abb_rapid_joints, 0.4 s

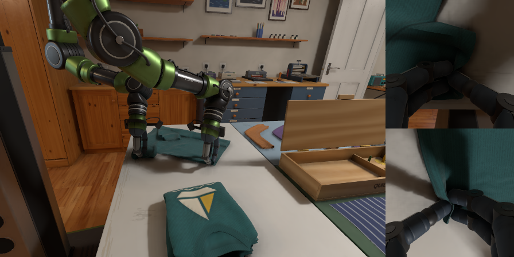R joints -16 23 50 -20 -104 -32, 519 -129 15, 4 4 -100, 66 75 6, 0, tips 0 -7 142, 12 7 144, -12 7 144. L joints -39 -12 92 36 -68 103, 294 -19 14, 1 5 -100, -26 -96 -5, 0, tips 0 7 141, 12 -6 143, -12 -7 143. Torso joints 768. Base. Camera 283 -655 362, 29 88 -37, 95 -30 3
T_ROB_R: MoveAbsJ [-16.0,22.7,50.1,-19.7,-104.1,-32.0], vmax, fine, tool0;
T_ROB_R: g_MoveTo 0.0;
T_ROB_R: Set_thumb [0.0,-7.0,141.7];
T_ROB_R: Set_index [11.5,6.8,143.7];
T_ROB_R: Set_middle [-11.5,7.1,143.7];
T_ROB_L: MoveAbsJ [-38.7,-11.6,91.9,36.5,-68.3,103.1], vmax, fine, tool0;
T_ROB_L: g_MoveTo 0.0;
T_ROB_L: Set_thumb [0.0,6.7,140.9];
T_ROB_L: Set_index [11.5,-5.6,143.0];
T_ROB_L: Set_middle [-11.5,-6.6,143.0];
Set_torso [768.2];
Set_base [0.0,0.0,0.0];

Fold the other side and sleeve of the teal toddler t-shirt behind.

T_ROB_R: MoveAbsJ [-16.3,23.6,48.6,-19.5,-103.6,-31.6], vmax, fine, tool0;
T_ROB_R: Set_thumb [0.0,1.2,139.1];
T_ROB_R: Set_index [11.5,0.8,141.7];
T_ROB_R: Set_middle [-11.5,2.4,142.7];
T_ROB_L: MoveAbsJ [-37.8,-11.7,91.8,36.6,-68.7,102.2], vmax, fine, tool0;
T_ROB_L: Set_thumb [0.0,1.6,139.8];
T_ROB_L: Set_index [11.5,-0.5,142.3];
T_ROB_L: Set_middle [-11.5,-2.1,142.3];
